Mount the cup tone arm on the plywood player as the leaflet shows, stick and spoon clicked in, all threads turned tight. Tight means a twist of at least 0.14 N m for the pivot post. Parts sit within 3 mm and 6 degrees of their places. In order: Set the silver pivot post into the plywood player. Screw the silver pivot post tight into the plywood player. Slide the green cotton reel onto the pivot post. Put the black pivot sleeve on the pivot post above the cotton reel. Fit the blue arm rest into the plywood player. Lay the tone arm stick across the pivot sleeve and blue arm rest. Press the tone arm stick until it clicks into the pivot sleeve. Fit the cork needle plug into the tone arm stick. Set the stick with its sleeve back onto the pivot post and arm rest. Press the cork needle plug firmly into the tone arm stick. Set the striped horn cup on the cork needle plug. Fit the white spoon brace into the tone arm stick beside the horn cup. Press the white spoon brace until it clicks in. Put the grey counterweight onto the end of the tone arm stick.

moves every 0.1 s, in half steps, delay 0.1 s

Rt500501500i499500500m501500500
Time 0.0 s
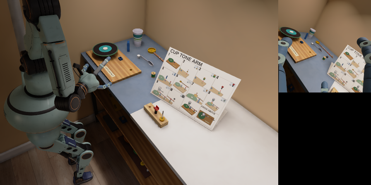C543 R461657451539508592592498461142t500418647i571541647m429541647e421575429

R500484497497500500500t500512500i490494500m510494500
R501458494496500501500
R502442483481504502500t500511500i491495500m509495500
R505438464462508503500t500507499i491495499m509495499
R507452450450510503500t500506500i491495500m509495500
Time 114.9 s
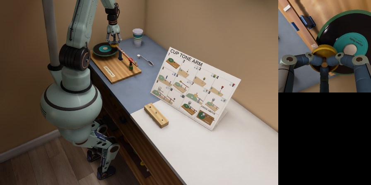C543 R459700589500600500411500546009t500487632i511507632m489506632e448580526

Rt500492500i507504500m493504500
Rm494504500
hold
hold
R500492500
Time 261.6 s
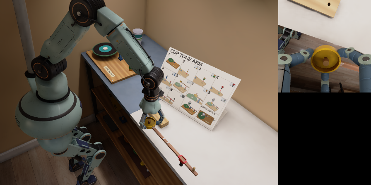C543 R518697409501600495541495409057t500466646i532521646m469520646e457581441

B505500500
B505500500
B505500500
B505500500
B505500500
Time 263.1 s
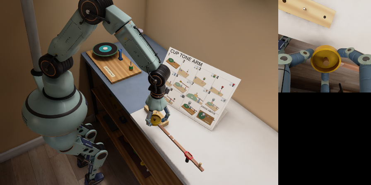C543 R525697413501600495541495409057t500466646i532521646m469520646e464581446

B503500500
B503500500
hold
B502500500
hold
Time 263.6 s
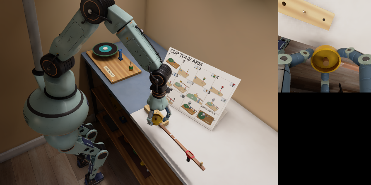C543 R527697414501600495541495409057t500466646i532521646m469520646e465581446

hold
B501500500
hold
hold
B503500500
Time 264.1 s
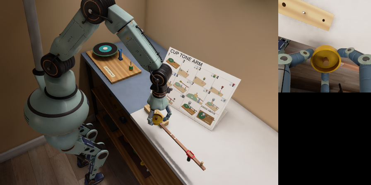C543 R527697414501600495541495409057t500466646i532521646m469520646e466581447

B505500500
B505500500
hold
hold
hold
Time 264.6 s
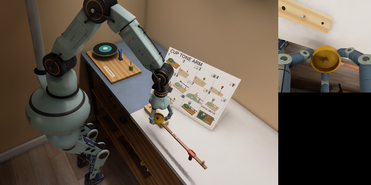C543 R529697416501600495541495409057t500466646i532521646m469520646e467581448

B500500500
B501500500
B502500500
B503500500
B503500500
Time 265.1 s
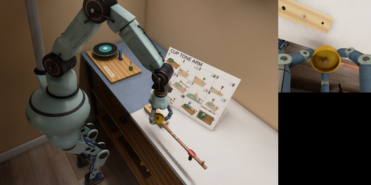C543 R529697416501600495541495409057t500466646i532521646m469520646e467581448

B503500500
B503500500
B503500500
B503500500
B504500500
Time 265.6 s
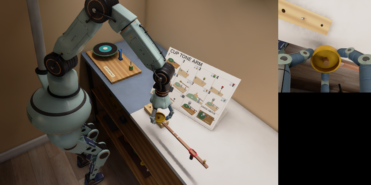C543 R530697416501600495541495409057t500466646i532521646m469520646e469581449

B504500500
B505500500
B505500500
B505500500
B505500500
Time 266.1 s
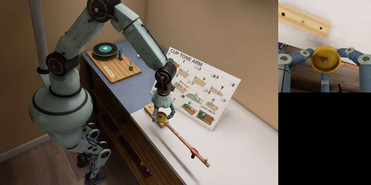C543 R532697418501600495541495409057t500466646i532521646m469520646e471581450

B505500500
B505500500
B505500500
B505500500
B505500500
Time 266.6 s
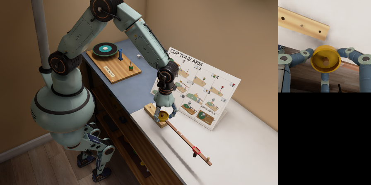C543 R535697419501600495541495409057t500466646i532521646m469520646e473581452

B505500500
B506500500
B506500500
B505500500
B505500500
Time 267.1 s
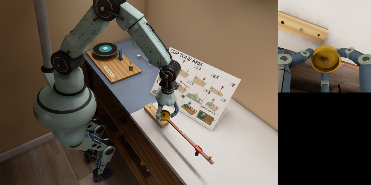C543 R537697421501600495541495409057t500466646i532521646m469520646e476581453

B505499500
B505499500
B505500500
B505501500
B504500500
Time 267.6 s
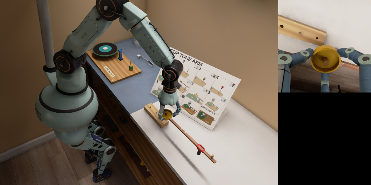C543 R540697422501600495541495409057t500466646i532521646m469520646e478581455

B504500500
B504500501
B504500501
B504500500
B503500499
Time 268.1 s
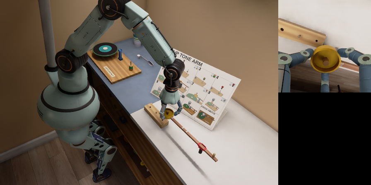C543 R541697424501600495541495409057t500466646i532521646m469520646e480581456

B503500500
hold
B502500500
hold
B502500500
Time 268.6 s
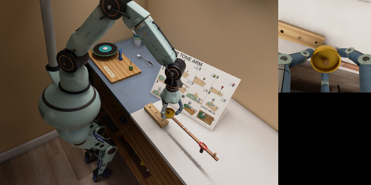C543 R543697425501600495541495409057t500466646i532521646m469520646e481581457

hold
hold
hold
hold
hold
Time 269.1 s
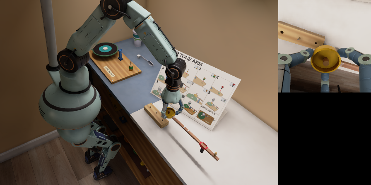C543 R543697425501600495541495409057t500466646i532521646m469520646e481581457

R500518497
R498538494
R498548494503502500500
R498550494
R499544496
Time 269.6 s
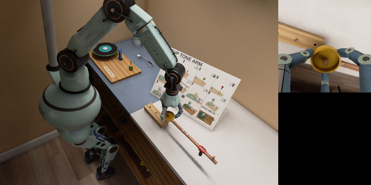C543 R543702424500600495541496409057t500466646i532521646m469520646e485584455

R499536498
R500530500
R500526500
R500516500
hold
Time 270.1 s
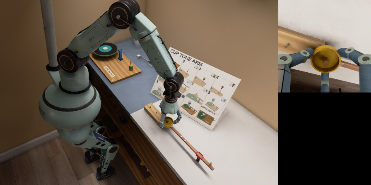C543 R543714423500600496540496408057t500466646i532521646m469520646e489589453

hold
hold
hold
R500504500
R500508500
R500508500501500502500
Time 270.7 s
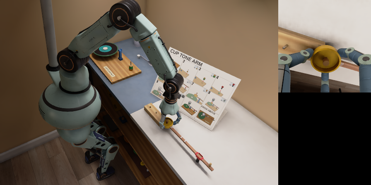C543 R543715423500600496540496408057t500466646i532521646m469520646e490589453

R499506498
R499504498
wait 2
Rt500508498i482493494m517493495
Rt500499500i499500500m501500500
Rt500498500i502501500m498501500
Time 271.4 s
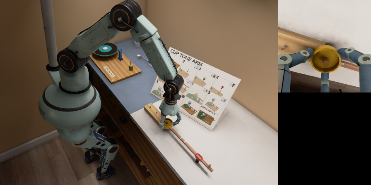C543 R543716423500600497540497408057t500466646i532521646m468520646e490590452

Rt500496500i503502500m497502500
Rt500491500i506503500m494503500
Rt500489500i507503500m494503500
Rt500489500i504500500m497501500
Rt500492500i500499500
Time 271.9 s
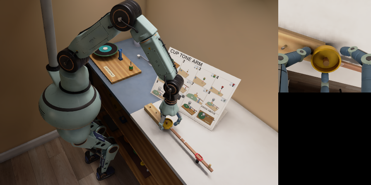C543 R542716423500600497540497408070t500459646i538524646m463523646e490590452

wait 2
Rt500499501i499499501
Rt500500501
hold
Rt500501500
Rt500502500
R500494500
R500478500t500503500
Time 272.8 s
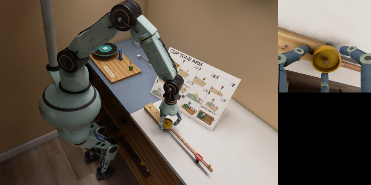C543 R542716423500600497540497408075t500453647i538522647m462523646e490590452

R500468500
R500466500
R500474500
hold
hold
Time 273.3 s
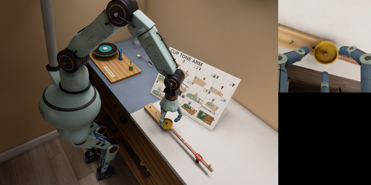C543 R542708423500600497540497408073t500455647i538522647m462523646e487586454

hold
R502500499500492500500t500505500i495497500m504497500
R502500499500482500500
R500500500500476500500t500505500m504497500
R500500500501472502500t500505500i495497500m504497500
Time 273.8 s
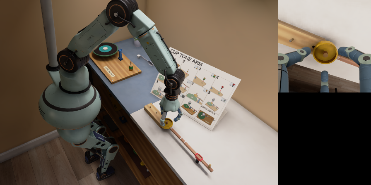C543 R543708423500600497548497412065t500459647i534520647m464521646e487586454

R500500500501470502500t500505500i495497500m504498500
R500500500500470500500t500505500i495497500m504498500
R500498500500470500500t500505500i495497500m504498500
R500498500501470502500t500505500i495497500m504498500
R500500500501470502500t500505500i495497500m504498500
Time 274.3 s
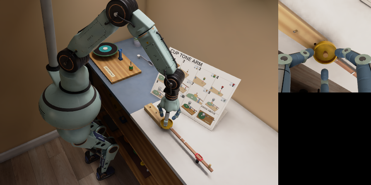C543 R543708423500600497571498429051t500466647i528516647m470518646e487586454

R502500499500470500500t500505500i495497500m504498500
R502500499500472500500t500505500i495497500m504498500
R500500500500470500500t500505500i495497500m504497500
R500500500500470500500t500505500i495497500m504497500
R500500500501470502500t500505500i495497500m504497500
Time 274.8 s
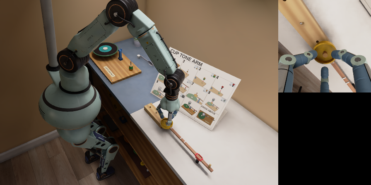C543 R543708423501600497587498450038t500473647i522513647m475515646e487586454

R499500498501470502500t500505500i495497500m504498500
R499500498500470500500t500505500i495497500m504498500
R500498500500470500500t500505500i495497499m504498500
R500498500500470500500t500505500i495497499m504498500
R500500500500470500500t500505500i495497500m504498500
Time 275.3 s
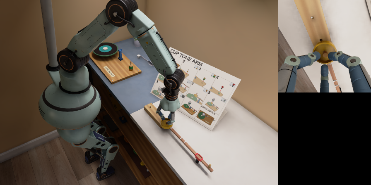C543 R543708423501600497598498479022t500482647i514508647m481511647e487586453

R500500500501472502500t500505500i496497500m504498500
R500500500501470502500t500505500i496497500m504498500
R502500499500470500500t500505500i495497500m504497500
R502500499500470500500t500505500i495497500m504497500
R500500500500470500500t500505500i495497500m504497500
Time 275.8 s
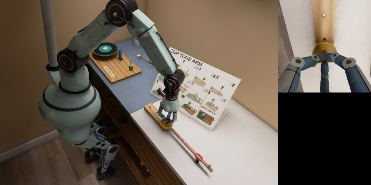C543 R543708423501600498600499508008t500489647i508504647m486508647e486586453

R500500500500470500500t500505500m505498500
R500500500500470500500t500505500m505498500
R500500500500470500500m505498500
R500498500500470500500m505497500
R500498500500472500500m505497499
